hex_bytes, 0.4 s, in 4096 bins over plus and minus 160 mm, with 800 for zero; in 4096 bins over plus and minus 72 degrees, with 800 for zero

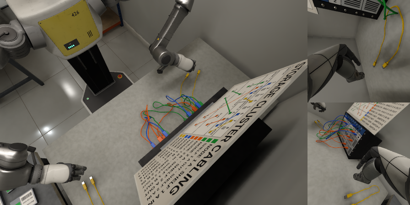R -325 749 -3, 25 97 4, 97 -25 -5, 8, tips 16 34 134, 17 68 135, 7 47 80, -11 43 71. L 198 791 561, 36 70 62, -86 -1 50, 14, tips 15 -29 134, 17 -72 135, 7 -47 80, -11 -44 71. Base. Camera 941, -1 93 38, 100 1 0

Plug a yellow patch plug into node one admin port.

800800800800800800EBF800800800800800800800800800800800800A6278CA228008087FBDD2800800800800800800800800800800800800800800800
